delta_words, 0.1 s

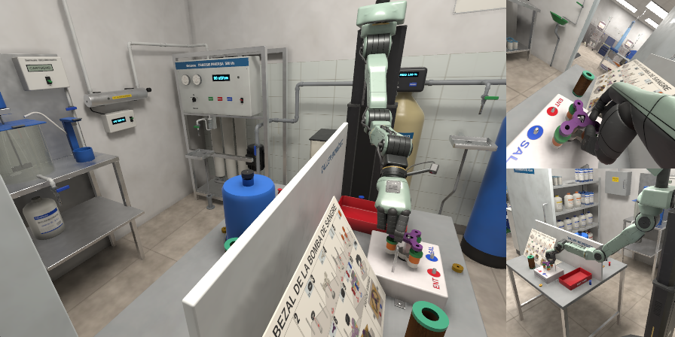R 372 456 555, 3 99 -16, -51 -12 -85, 2, tips 22 40 129, 24 69 131, 8 54 76, -13 52 68. Base. Camera 576, -2 38 92, 100 5 0

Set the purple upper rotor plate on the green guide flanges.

R down 4 close 2t501508497i502491496m500500500r500500500 B500500500
